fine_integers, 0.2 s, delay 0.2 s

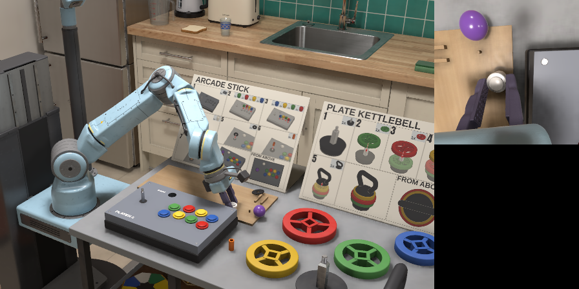R 647 19 40, 41 6 -91, 15 -99 0, 27. Camera 1314 -1195 912, -45 77 -44, 86 51 1
64732,1873,4050,-30322,-2323,-6579,2651

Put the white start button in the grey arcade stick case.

62577,866,8631,-30307,-2326,-6606,1754
